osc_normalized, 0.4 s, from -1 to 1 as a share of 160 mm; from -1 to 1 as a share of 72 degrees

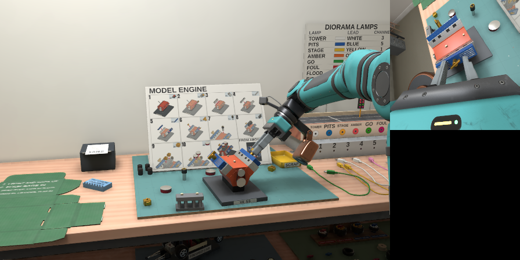R 674 278 131, -29 64 -71, 96 17 -24, 37. Camera -433 289 473, 96 15 -24, 15 -99 -1

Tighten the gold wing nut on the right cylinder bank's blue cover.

[-0.002, -0.003, -0.004, 0.178, -0.397, 0.445, 0.33]
